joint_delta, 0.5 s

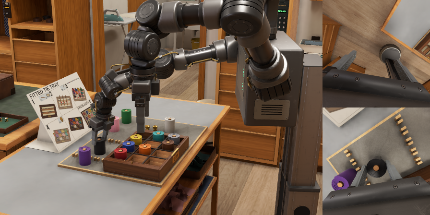R joints 82 -2 -131 28 -57 17 -12, 719 -210 76, 20 -14 -97, -58 -81 0, 53. L joints -22 136 22 103 -72 39 128, 449 473 444, 0 0 -100, 0 -100 0, 110. Torso joints 873. Base. Camera 328 1629 894, 6 -94 -34, -100 -6 0

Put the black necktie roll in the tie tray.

R615586614767406386589491 L501499500500500500499500 B500500500
